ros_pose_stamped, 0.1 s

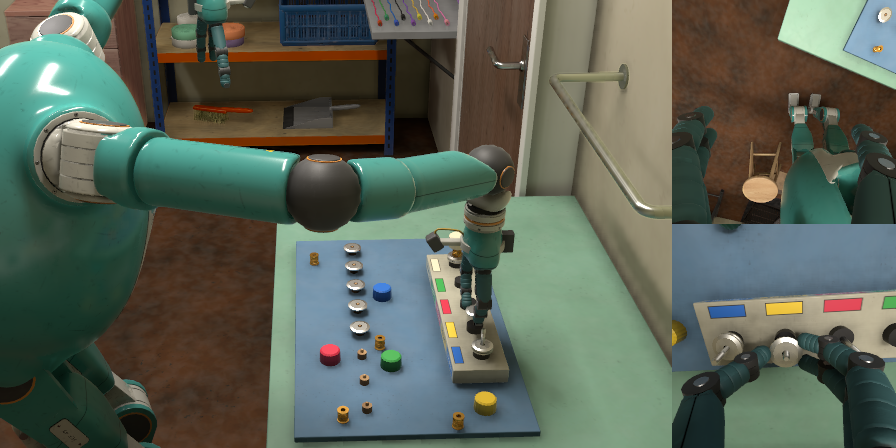R 586 -362 80, 0 -1 -100, 31 95 -1, 25, tips 0 -21 145, 12 21 147, -12 21 146. L 323 207 313, 0 0 -100, 0 -100 0, 126, tips 0 75 145, 12 -74 147, -12 -74 147. Base. Camera -6 -1393 880, 29 82 -49, 94 -33 0
right_pose: {position: {x: 0.5864, y: -0.3619, z: 0.0802}, orientation: {x: -0.155, y: -0.988, z: 0.003, w: 0.001}}
right_gripper: {position: 0.0248}
right_thumb: {thumb_x: 0.0000, thumb_y: -0.0211, thumb_z: 0.1454}
right_index: {index_x: 0.0115, index_y: 0.0208, index_z: 0.1468}
right_middle: {middle_x: -0.0115, middle_y: 0.0209, middle_z: 0.1460}
left_pose: {position: {x: 0.3232, y: 0.2069, z: 0.3128}, orientation: {x: 1.000, y: 0.000, z: 0.000, w: 0.000}}
left_gripper: {position: 0.1261}
left_thumb: {thumb_x: 0.0000, thumb_y: 0.0751, thumb_z: 0.1454}
left_index: {index_x: 0.0115, index_y: -0.0741, index_z: 0.1465}
left_middle: {middle_x: -0.0115, middle_y: -0.0741, middle_z: 0.1465}
base: {forward: 0.0000, left: 0.0000, turn_left: 0.000}

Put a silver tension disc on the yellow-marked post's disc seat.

right_pose: {position: {x: 0.5864, y: -0.3619, z: 0.0672}, orientation: {x: -0.155, y: -0.988, z: 0.003, w: 0.001}}
right_gripper: {position: 0.0093}
right_thumb: {thumb_x: 0.0000, thumb_y: -0.0147, thumb_z: 0.1433}
right_index: {index_x: 0.0115, index_y: 0.0157, index_z: 0.1456}
right_middle: {middle_x: -0.0115, middle_y: 0.0177, middle_z: 0.1450}
left_pose: {position: {x: 0.3233, y: 0.2069, z: 0.3129}, orientation: {x: 1.000, y: 0.000, z: 0.000, w: 0.000}}
